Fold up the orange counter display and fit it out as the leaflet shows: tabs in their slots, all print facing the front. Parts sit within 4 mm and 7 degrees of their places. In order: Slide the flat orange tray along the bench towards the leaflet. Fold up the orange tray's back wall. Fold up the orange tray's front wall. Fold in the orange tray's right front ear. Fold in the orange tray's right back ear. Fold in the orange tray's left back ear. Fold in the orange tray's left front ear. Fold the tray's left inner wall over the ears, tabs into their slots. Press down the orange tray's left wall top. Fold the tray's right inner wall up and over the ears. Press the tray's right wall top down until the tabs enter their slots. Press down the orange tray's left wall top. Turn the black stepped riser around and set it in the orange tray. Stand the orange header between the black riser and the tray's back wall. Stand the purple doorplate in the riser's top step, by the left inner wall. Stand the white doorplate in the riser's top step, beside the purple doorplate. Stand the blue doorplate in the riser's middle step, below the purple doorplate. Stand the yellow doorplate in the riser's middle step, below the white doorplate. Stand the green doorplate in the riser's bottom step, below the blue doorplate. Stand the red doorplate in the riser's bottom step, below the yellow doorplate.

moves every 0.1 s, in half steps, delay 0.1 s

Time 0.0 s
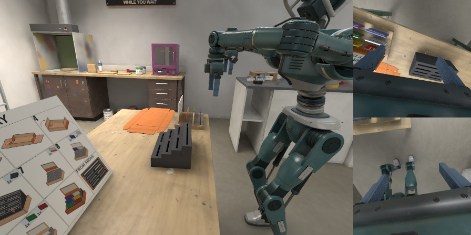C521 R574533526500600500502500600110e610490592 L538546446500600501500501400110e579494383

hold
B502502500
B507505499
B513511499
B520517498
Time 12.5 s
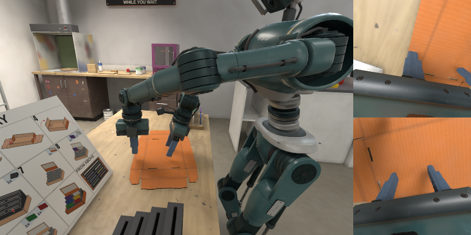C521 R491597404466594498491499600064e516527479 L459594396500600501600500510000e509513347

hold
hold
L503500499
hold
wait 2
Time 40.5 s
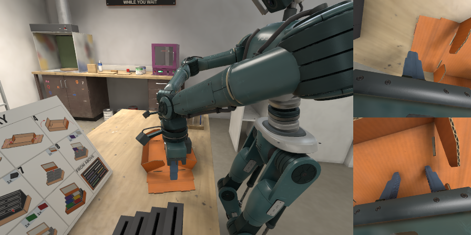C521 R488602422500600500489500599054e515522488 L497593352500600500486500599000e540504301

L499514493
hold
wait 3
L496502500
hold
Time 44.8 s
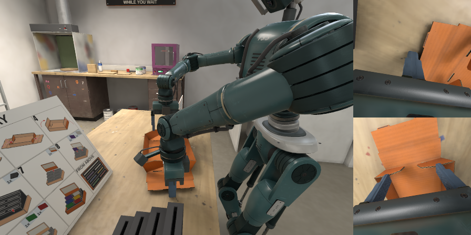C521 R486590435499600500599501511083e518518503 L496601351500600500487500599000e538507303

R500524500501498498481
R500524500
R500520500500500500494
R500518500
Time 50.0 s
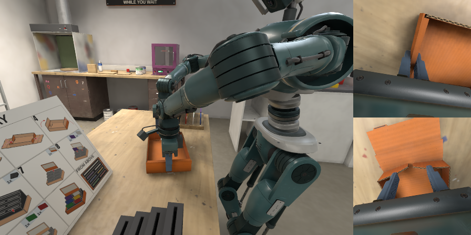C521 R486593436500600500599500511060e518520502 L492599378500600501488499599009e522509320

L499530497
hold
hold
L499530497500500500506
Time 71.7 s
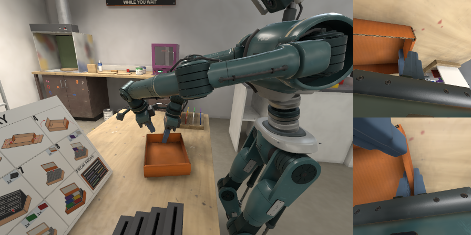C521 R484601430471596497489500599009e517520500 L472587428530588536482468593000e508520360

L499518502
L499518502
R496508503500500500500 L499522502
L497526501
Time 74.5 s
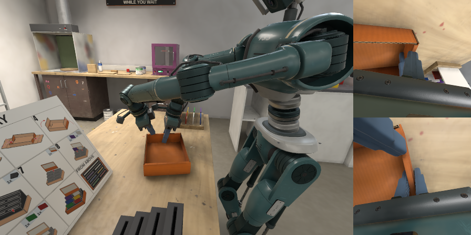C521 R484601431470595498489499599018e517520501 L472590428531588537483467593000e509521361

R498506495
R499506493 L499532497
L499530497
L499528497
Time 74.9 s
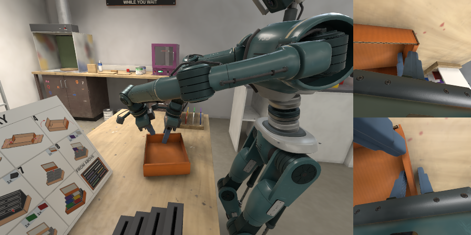C521 R484601430470595498489499599026e517520500 L472590428531588537483467593000e509521361

L499524497
hold
hold
L498512499
L499500497
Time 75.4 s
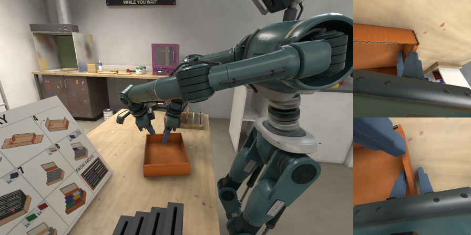C521 R484601430470595498489499599026e517520500 L472590428531588536483468593000e509521360

L502480487496500500500
L503462470494500499500
L508468437490502497500
L512488406485504495500
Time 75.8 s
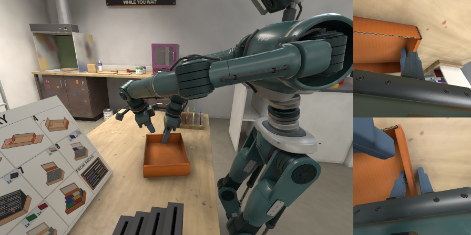C521 R484601430471596497489499599026e517520500 L473584422531589532483472594000e508517354

L516498390479504492500
L516498388479504492500
L516498388478506494500
L516500388478506494500
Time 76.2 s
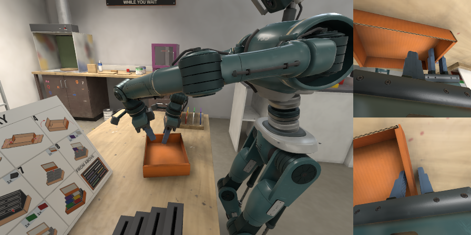C521 R484601430471596497489499599026e517520500 L477583398536591518485487598000e511513341

L516502390481504493500
L513506395483504494500
L509512418488504497500
L507518444
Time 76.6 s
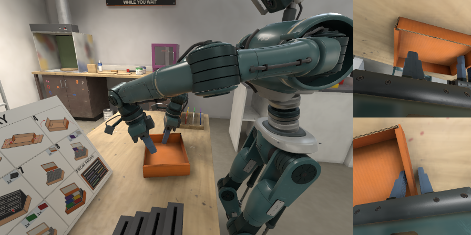C521 R484601430471596497489499599026e517520500 L480584377540592506487499599000e515511332

L505514471
L501506489
hold
hold
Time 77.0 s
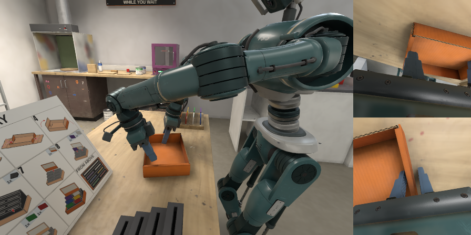C521 R484601430471596497489500599026e517520500 L480586373540591505488499599000e516511329

R498494499 L496510503
R500482500 L495518502
R498462499 L495522502
R500448500 L497522501
R500440500 L500522500
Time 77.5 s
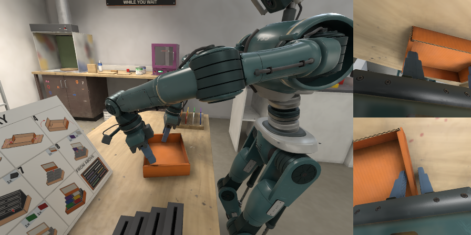C521 R484596430471596497489499599026e517516501 L479589374540591505488499599000e515513331

R500444500 L500524500
R498458499 L501530498
R498474499 L501532498
R496488498 L501532498
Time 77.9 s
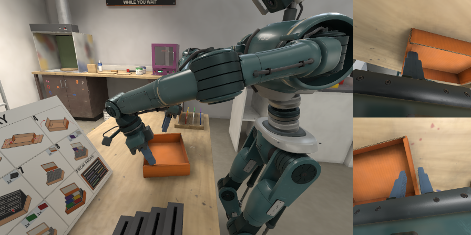C521 R485585430470595497489499599026e516511503 L479590374540591505488500599000e515514332

L501528498
L501516498
L501500498
L501488498
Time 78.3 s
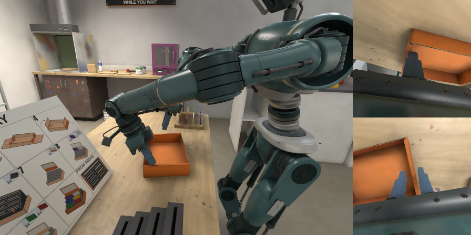C521 R484584430471596497489499599026e516510503 L479590374541591505488500599000e515514332

L501478498
L500480500
hold
L500498500
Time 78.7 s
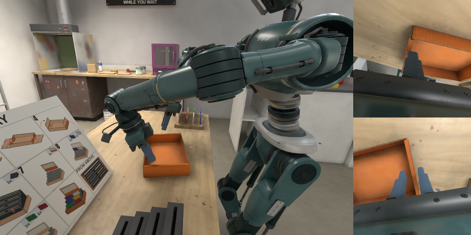C521 R484584430471596497489499599026e516510503 L479587374540591505488500599000e515512330

hold
hold
hold
R499502502
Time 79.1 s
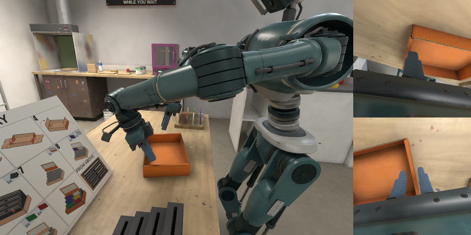C521 R484584430471596497489499599026e516510503 L479586374540591505488499599000e515512330

L502500501
hold
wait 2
R511482519 L502490477498488504540
R524458538 L506478450497474507540
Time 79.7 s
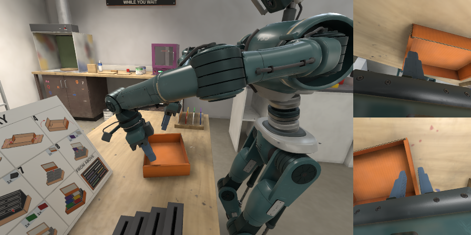C521 R484584430471596497489499599026e517510504 L480586374540592506487500599000e516511328

R535432561 L511462418496456513540e553462414
R545418577 L513454400495444515540
R549410586 L515454387494438517540
R551410587 L515460383490438515540
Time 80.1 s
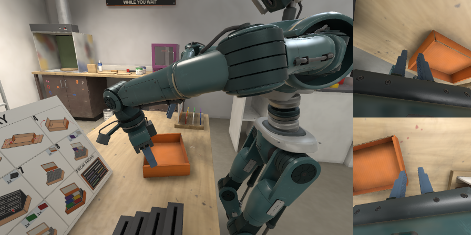C521 R492569444470595497489500599026e525500521 L482578355527595514455500589031e531504309

R549410586 L514464378489438514540
R549412583 L517470377487440514540
R540428568 L521484374484440510540
R529448550 L520496372483438507500
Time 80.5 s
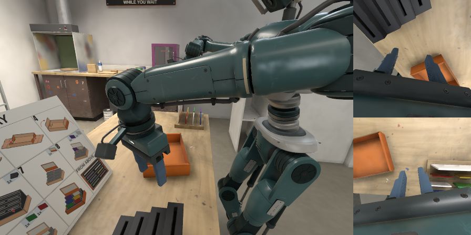C521 R502550462470595497489500599026e540492538 L485571330510599514420499560067e550502295

R514474527 L521506370481438507500
R505492509 L521510374481442507500
L518510398484454506500
L512508428489466504500
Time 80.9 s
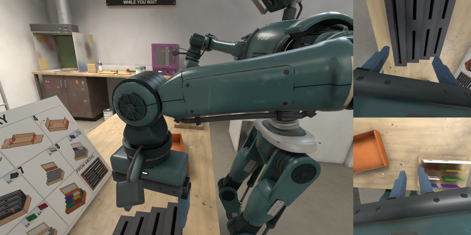C521 R504545467471596497489500599026e543491541 L490572303501600504402500521093e563503291

R499500502 L506504465495482502500
L503502490
L500500500
hold
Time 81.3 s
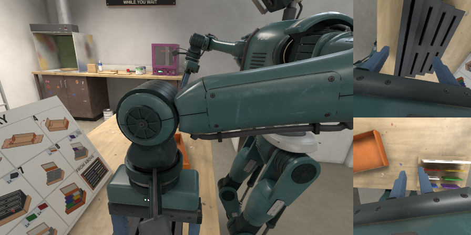C521 R504545467471596498489499599026e544491541 L492573296500600501400500510093e565503290

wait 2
L500514500
L501530498
L503546499
L503552499500498500500
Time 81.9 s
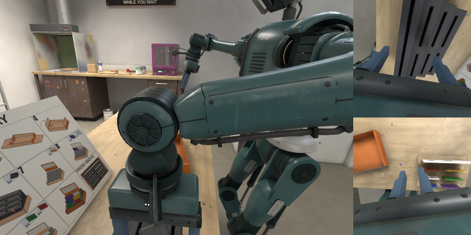C521 R504545467471596498489499599026e544491541 L492577296500600500400500510093e564504290

L502546501
L500532500500500500465
L500516500
L500506500
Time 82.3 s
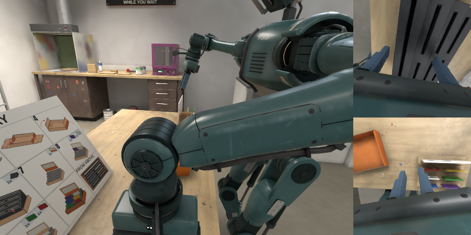C521 R504545467471596498489499599026e544491541 L492585296500600500400500509085e562505291

hold
hold
hold
hold
L500492500
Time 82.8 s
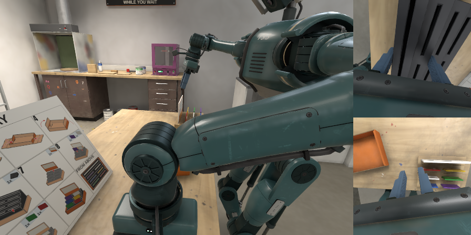C521 R504545467471596498489499599026e544491541 L492586296500600500400500509069e562505291

L500482500
L497466505500504500500
L497454516500514500500
L493456541500534500500
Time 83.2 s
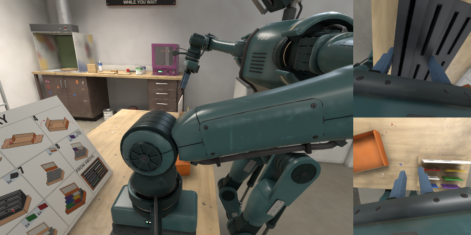C521 R504545467471596498489499599026e544491541 L492578298500600500401500516069e563504291

L491466565500552500500
Re502500501 L488476581500564500500e477488507
L488482585502570501500
L487484587502572501500
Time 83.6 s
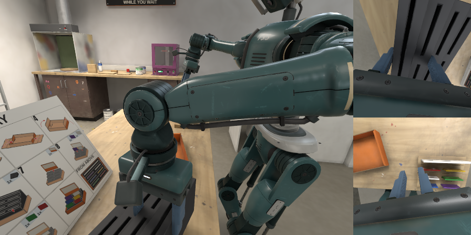C521 R504545467471596498489499599026e544491541 L489574313500600500416500554069e559502292

L489486588500570500500
L489486588500570500500
L487486587502570501500
L487486587502570501500
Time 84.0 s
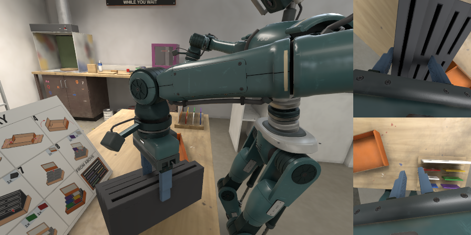C521 R504545467471596498489499599026e544491541 L486571331500600500454500589069e550501296

L490486586500572500500e451484527
L490488586500572500500
L490492589502570501500
L490496589502570501500
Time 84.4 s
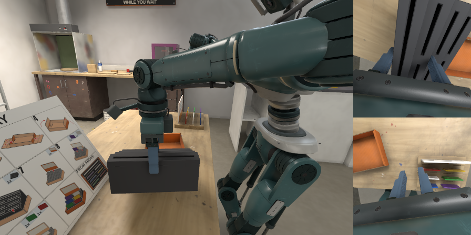C521 R504545467471596498489499599026e544491541 L484569352500600500512500599069e539499302

L490496589502570501500
L491496587500570500500
L493496588500570500500
L492496590502570501500
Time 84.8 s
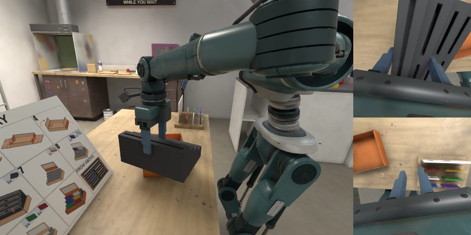C521 R504545467471596498489499599026e544491541 L482568369500600500554500584069e528499312

L490496589502570501500e453492555
L490496589500572500500
L489498588500572500500
L490502586502570501500
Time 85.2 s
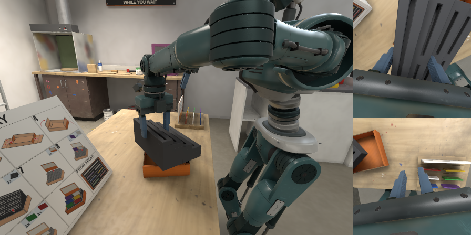C521 R504545467471596498489499599026e544491541 L480568388500600500589500546069e518498325

L489506579502564501500
L491512556500546500500
L494516530500526500500
L498512513
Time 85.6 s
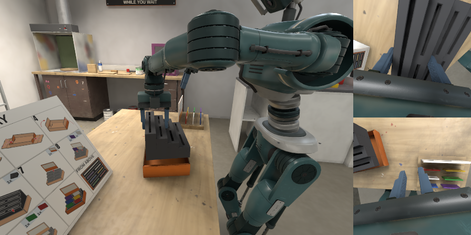C521 R504545467471596498489499599026e544491541 L478570400500600500599500511069e513500335

hold
hold
hold
L497502501497500492500
L496506500494498486500
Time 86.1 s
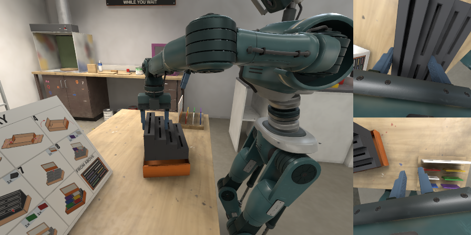C521 R504545467471596498489499599026e544491541 L478571400500600500599500512069e512501337

L495512502494498488500
L497516501
L494512504498500499500
L489508508
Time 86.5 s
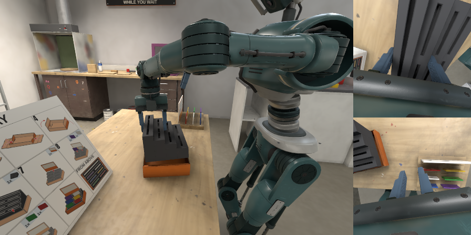C521 R504545467471596498489499599026e544491541 L477574401507600497599494513069e511502340

L495514506501500503500
L502524501504500506500
L504518497
hold
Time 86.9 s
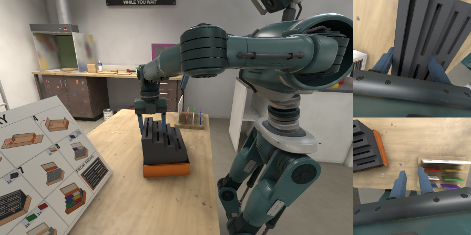C521 R504545467471596498489499599026e544491541 L476577402504600498599496513069e511504340

L500500500
hold
L501502498
L503512499503500504500
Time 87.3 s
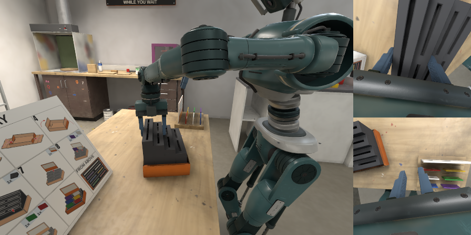C521 R504545467471596498489499599026e544491541 L476577402504600498599496513069e511504340

L506522501504500506500
L511524514504504506500
L512520535503508504500
L516510563502512501500
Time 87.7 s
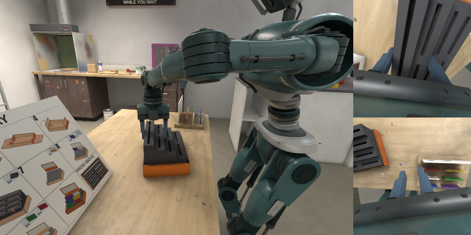C521 R504545467471596498489499599026e544491541 L478582403500600500599500511069e511507341

L517502584500514500500e481500566
L518498595500516500500
L517498593500516500500
L517498575500514500500
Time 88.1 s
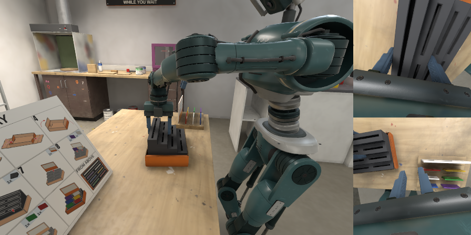C521 R504545467471596498489499599026e544491541 L481583421500600500600500500069e507507356

L513500555500510500500
L517500539
L522500528503502499500
L515504514
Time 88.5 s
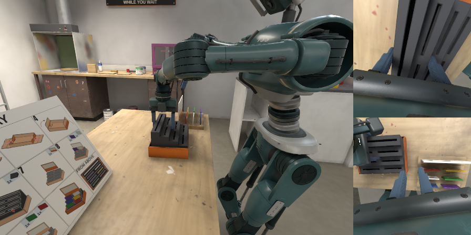C521 R504545467471596498489499599026e544491541 L485583432500600500600500494069e507508364

L502508501
L495510496
L497510496
hold
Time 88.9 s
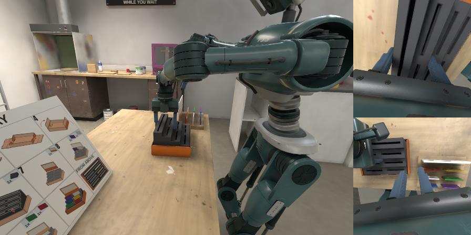C521 R504545467471596498489499599026e544491541 L485585433500600501600500494069e507509364

L500504500500500500500
hold
hold
R498506508499516497508 L500502500501500498525
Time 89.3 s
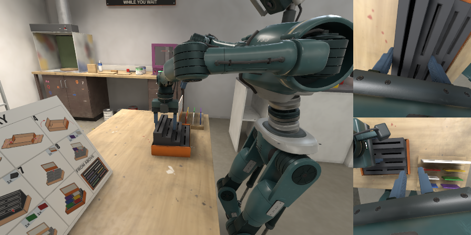C521 R504545467471596498489499599026e544491541 L486585433500600500600500494069e507509364

R498512517498536495500 L500500500
R499520526498558490500 L500488500
R500526533497574488500 L500470500
R499528535497582488500 L500454500
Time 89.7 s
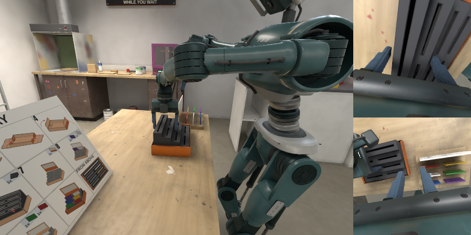C521 R504548471476597504520501598034e543493540 L485583433501600500600499494094e507508364

R499528535494584488500e497506496 L501444494
R500528533493584488500 L508444464
R500528533491584491500 L518446431
R500528531490584493500 L526446406
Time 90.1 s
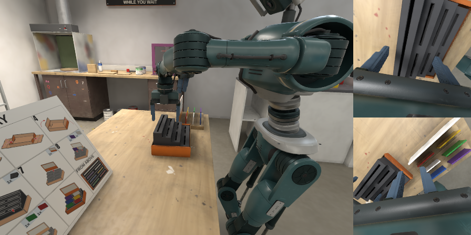C521 R504555479491599510578500563034e543495541 L487571426500600500600500494094e507501355

R499528530489584495500 L530446397
R497528530487582496500 L537452391
R497526530487580498500 L542460389
R498520523489564499500e523508513 L548468388
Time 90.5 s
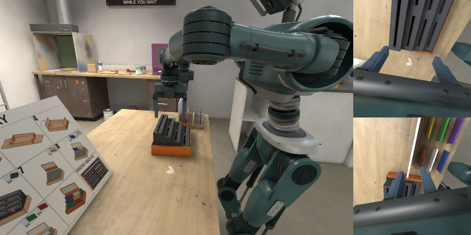C521 R503561485499600505599501515034e549500545 L494561406500600501600500494094e515495332

R498514514494544499500 L552472387
R498506508496524500500 L555476387e580492394
R499502502 L557478392e588492405
L549482413
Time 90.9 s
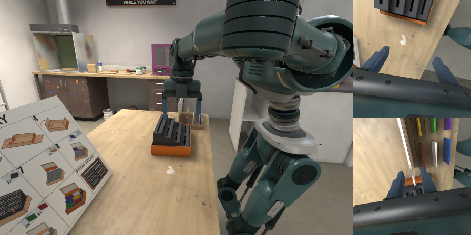C521 R503563488500600500599500486034e551500547 L504555383500600501600501494094e531493310

R500500500 L537488438
L518494467
hold
hold
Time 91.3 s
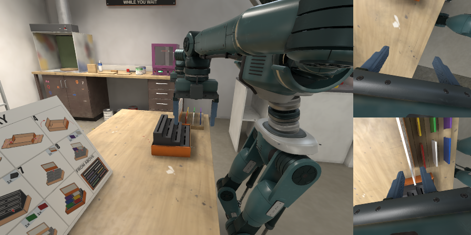C521 R503563488500600500599500486034e551500547 L511553372500600500600500494094e540494303

hold
R501514503
R501530503
R502546505
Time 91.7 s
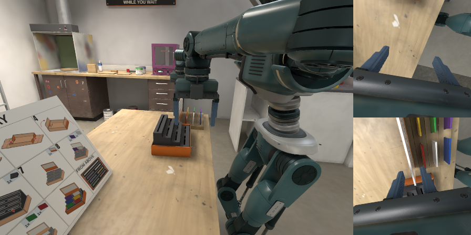C521 R503566488500600500599500486034e551502547 L511553372500600500600500494094e539494303

R500552504
R500544504
R499532502500500500495
R500518500
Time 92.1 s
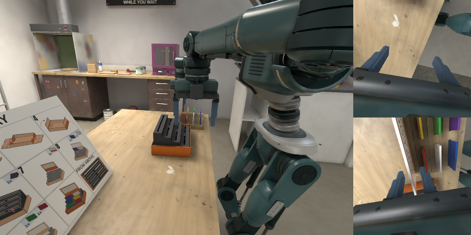C521 R503574489500600500599500486034e551505547 L511553372500600500600500494094e539494303

R501506498500500500495
R501500498500500500495
R500498500500500500495
R500500500500500500495
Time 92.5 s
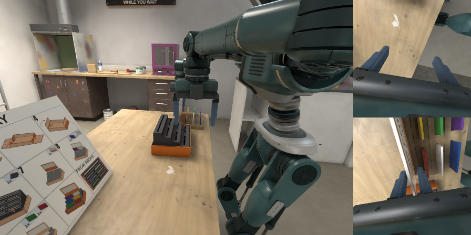C521 R503576489500600500599500486022e551505546 L511553372500600500600500494094e539494303

R500500500500500500495
R500500500500500500495
R500500500500500500495
R500500500500500500496
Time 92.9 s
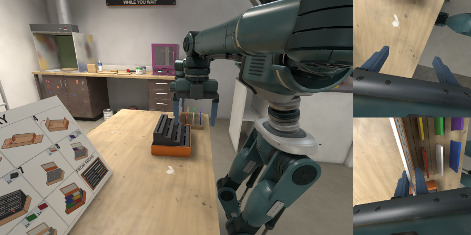C521 R503576489500600500599500486012e551505546 L511553372500600500600500494094e539494303

R500500500500500500497
hold
R500500500500500500497
hold
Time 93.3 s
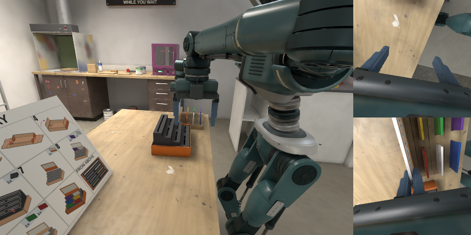C521 R503576489500600500599500486005e551505546 L511553372500600500600500494094e539494303

R502498501
R500488500
R499474497
R496454489500500500505
